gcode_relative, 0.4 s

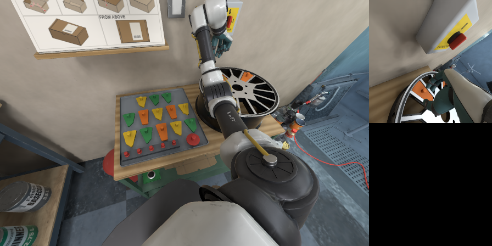R 499 -622 1079, 0 0 -100, 12 -99 0, 26, tips 15 26 124, 23 67 125, 6 68 125, -9 40 66, -21 39 59. Base. Head -40 49. Camera 94 -55 1371, 44 -42 -80, -63 -77 5

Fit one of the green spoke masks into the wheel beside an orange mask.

G91 G1 X61.8 Y27.4 Z-59.8 A-0.2 B0.0 C19.3 S26.4
